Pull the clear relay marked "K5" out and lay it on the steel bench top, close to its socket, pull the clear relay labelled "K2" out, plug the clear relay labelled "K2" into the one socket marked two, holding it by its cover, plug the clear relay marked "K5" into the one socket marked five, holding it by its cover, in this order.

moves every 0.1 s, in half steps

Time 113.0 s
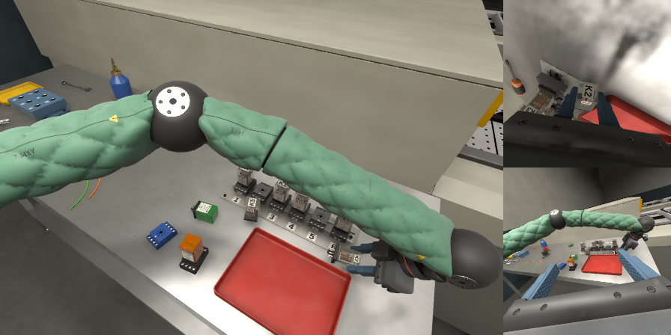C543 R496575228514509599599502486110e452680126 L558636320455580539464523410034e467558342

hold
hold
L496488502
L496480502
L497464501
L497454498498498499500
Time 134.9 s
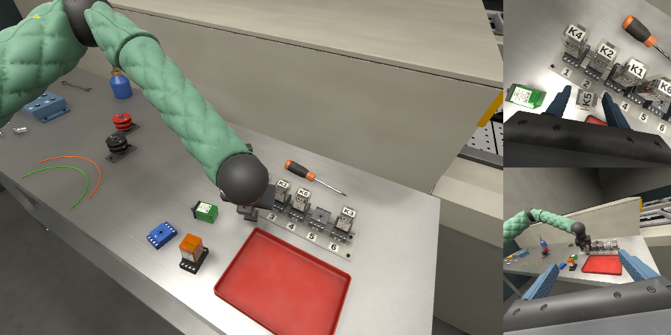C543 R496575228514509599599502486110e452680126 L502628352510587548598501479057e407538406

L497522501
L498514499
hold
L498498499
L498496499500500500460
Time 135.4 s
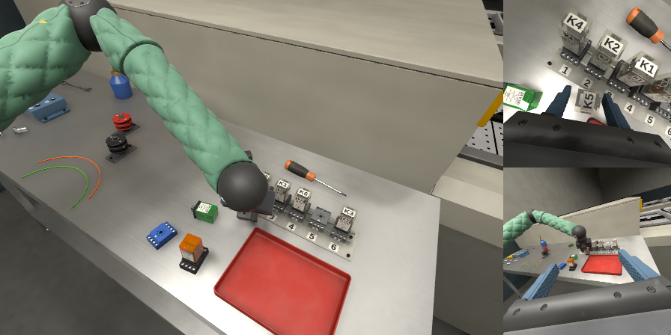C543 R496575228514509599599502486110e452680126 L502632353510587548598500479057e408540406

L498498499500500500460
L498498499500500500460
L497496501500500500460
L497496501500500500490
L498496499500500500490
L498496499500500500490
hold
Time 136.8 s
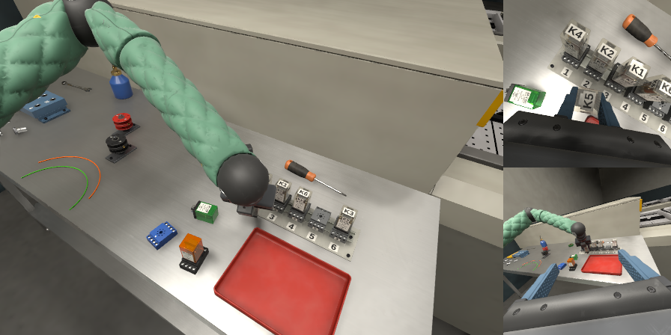C543 R496575228514509599599502486110e452680126 L502626353510587548598501479035e407537406

L498428499500510500500
L501420498500520500500e478476501
L510426499500534500500e475478503
L521438496501546498500e476490509
L533456496501556498500e482502510
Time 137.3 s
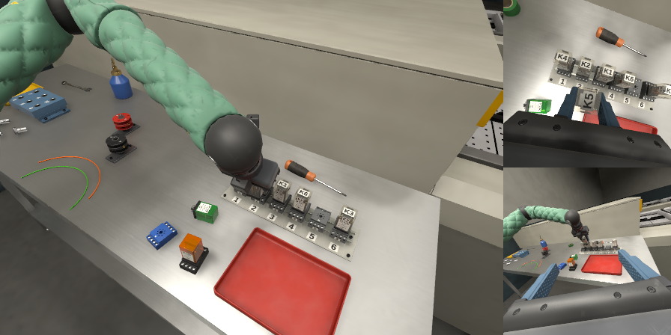C543 R496575228514509599599502486110e452680126 L505610352521587544590501456035e399532408

L544474496500562500500e489510510
L554488495500564500500e497518510
L558494493500562500500e505524508
L561496492501562498500e510526506
L559498491499562497500e510528506
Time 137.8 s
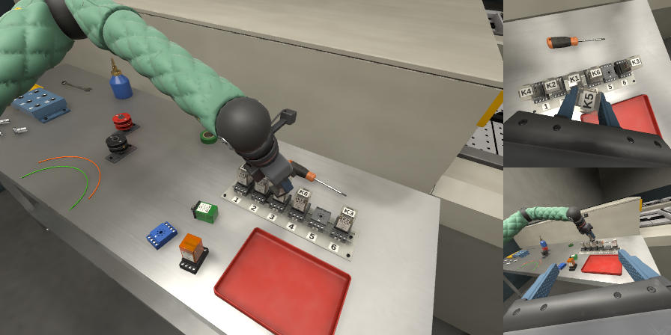C543 R496575228514509599599502486110e452680126 L521607350542587524547502412035e397535410

L559496491498562499500e513528505
L556498492498562499500e517528503
L556496492499564497500
L555498491501562498500
L555498491500562500500
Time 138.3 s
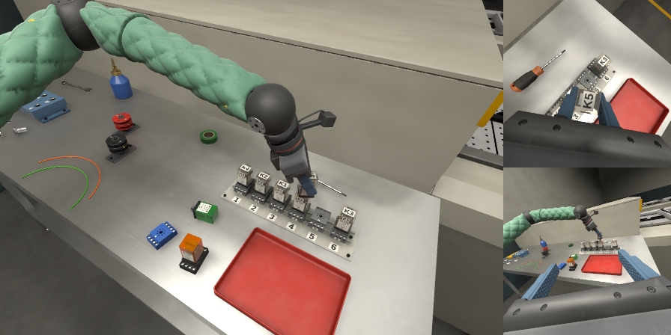C543 R496575228514509599599502486110e452680126 L536607348548588497491502400035e399542412

L555500491498562499500
L546504493498554499500
L537512492499546497500e542536488
L525526494501532498500
L514538497501520498500
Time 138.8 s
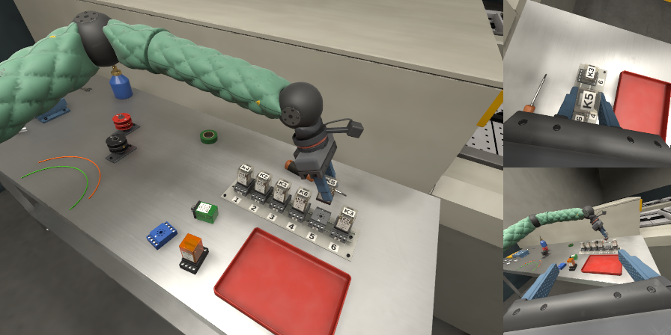C543 R496575228514509599599502486110e452680126 L547612347543587477451501413035e407550410

L505542499
L499540497
L497530498500500500500
L498516499
L498504499
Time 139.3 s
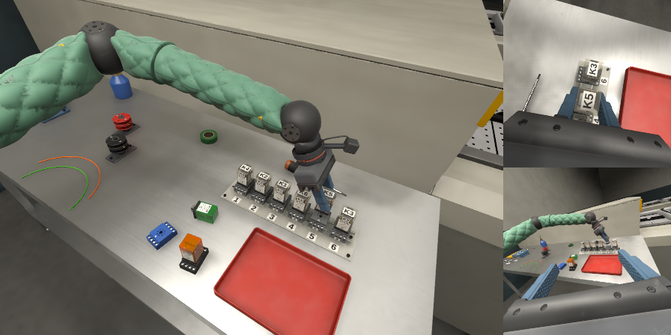C543 R496575228514509599599502486110e452680126 L547620347543587476449501414035e408555411

hold
hold
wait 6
L498504499
L499512497
L499514497
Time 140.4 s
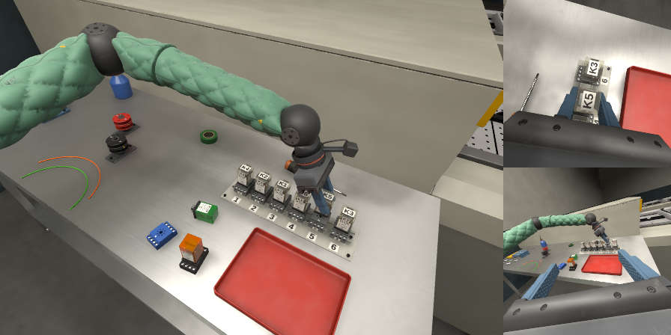C543 R496575228514509599599502486110e452680126 L547623346543587476449501414035e409556411

L498510499
L498506499
L497504498
L498502499
L500502500
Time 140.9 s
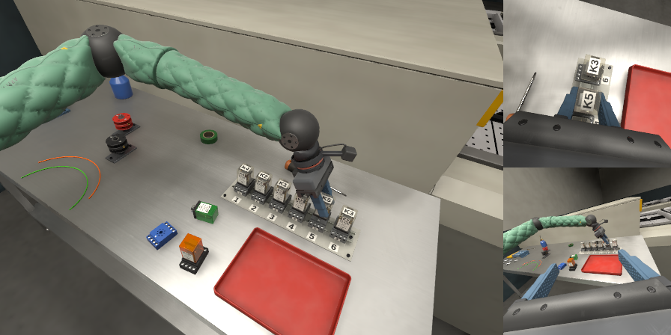C543 R496575228514509599599502486110e452680126 L547625346543587476449501414035e409557411

L499502502
L499502502500500500500e510502495
L497502501
L498502499
hold
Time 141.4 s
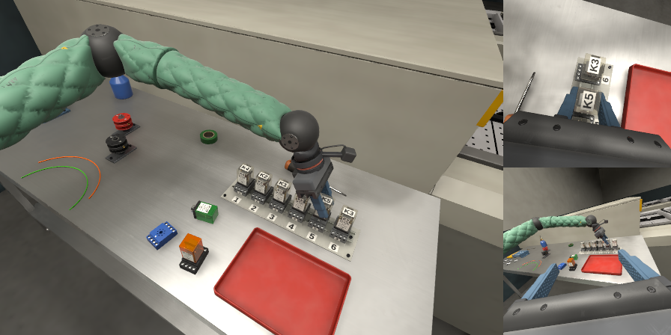C543 R496575228514509599599502486110e451680126 L547625346542587476449501414035e409557411

hold
L498508499
L498516499
L498522499
L500528500
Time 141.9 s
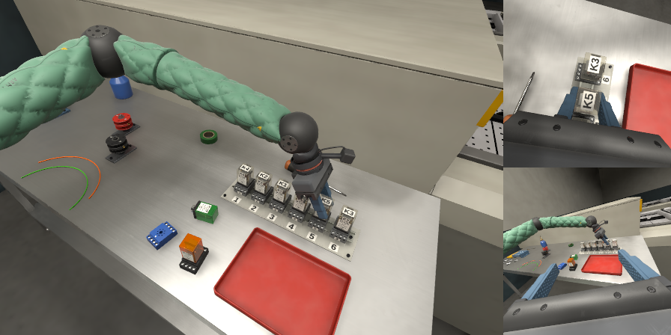C543 R495575228514509599599502486110e451680126 L547626346543587476449501414035e409558411

L500532500
L500536500
L500538500
hold
L500524500
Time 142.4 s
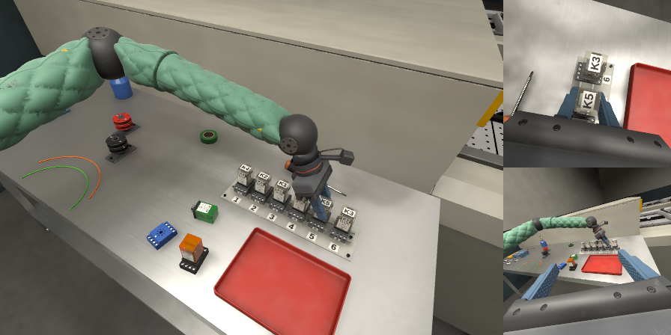C543 R496575228514509599599502486110e451680126 L547628346543587475449501414035e410559411

L498516499
L497506501
L497498501
L497494501
L497490501
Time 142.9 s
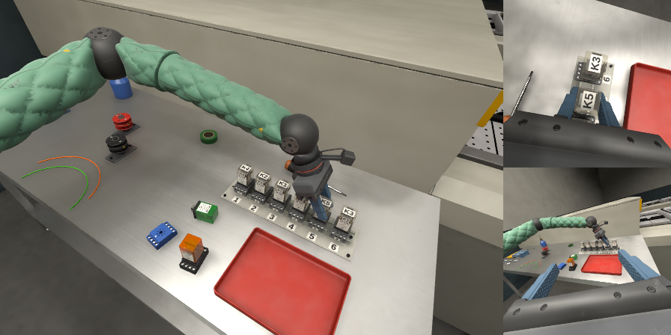C543 R496575228514509599599502486110e452680126 L547628346542587475449500414035e410559411

hold
hold
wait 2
L497490501501500498510
L497490501501500498506
hold
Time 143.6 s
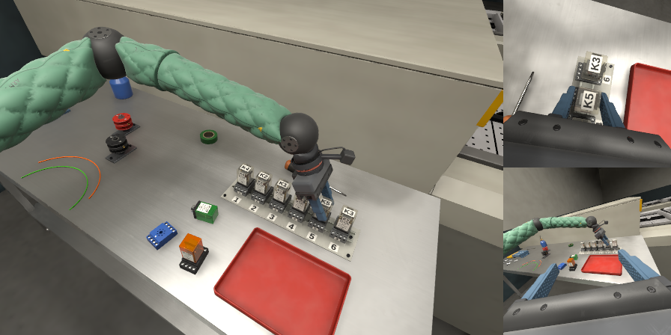C543 R496575228514509599599502486110e452680126 L547627346543587475449501414045e409558411

hold
hold
hold
L498498499
hold
hold
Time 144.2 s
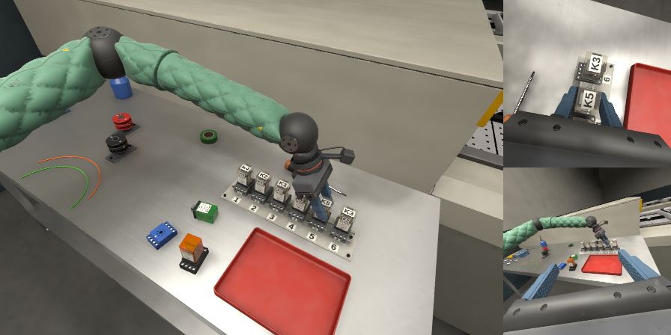C543 R496575228514509599599502486110e451680126 L547627346543587476449501414041e409558411

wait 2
L498488499
L498478499
L497460498e510488492
L496446500e508480491
L489432503
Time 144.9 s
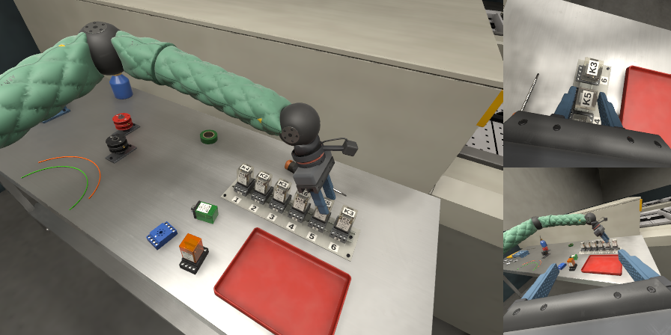C543 R496575228514509599599502486110e452680126 L547620347543587476449501414041e408555411

L479430511
L465430519
L452436525
L448446529
L451456527e463492515
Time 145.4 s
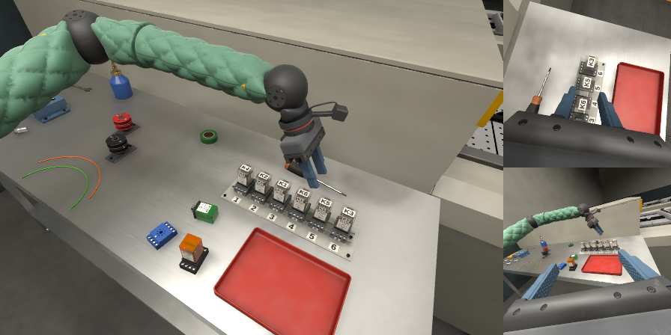C543 R495575228514509599599502486110e452680126 L538603352543587476449501414041e397551415

R498498499 L463468520
L475478511
L489490503
L496494500
hold
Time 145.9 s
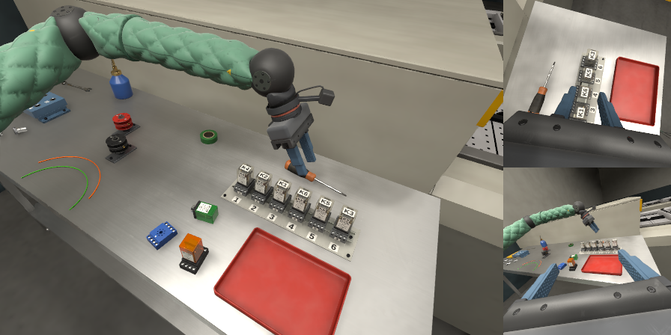C543 R496575228514509599599502486110e452680126 L532599355543587476449501414041e392550418

hold
hold
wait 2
L500496496
hold
hold
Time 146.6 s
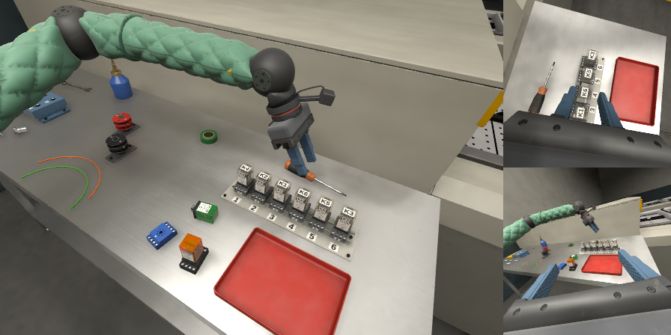C543 R496575228514509599599502486110e452680126 L532599355543587476449501414041e392549418

L498496496
hold
hold
hold
hold
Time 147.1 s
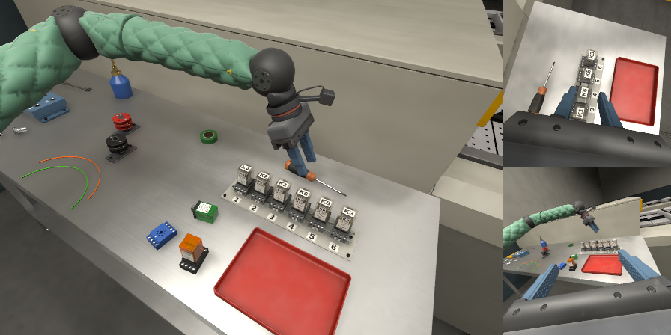C543 R496575228514509599599502486110e452680126 L532599355543587476449501414041e392549418

hold
hold
hold
hold
hold
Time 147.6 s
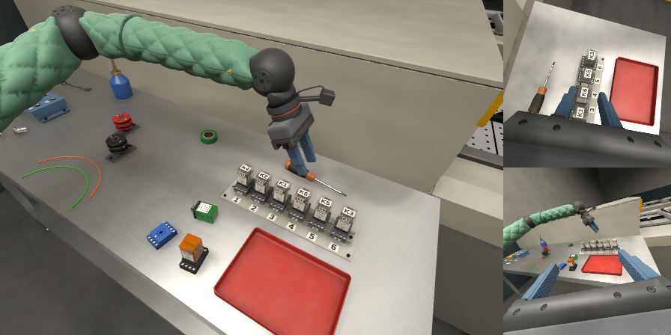C543 R496575228514509599599502486110e452680126 L532599355543587476449501414041e392549417

done
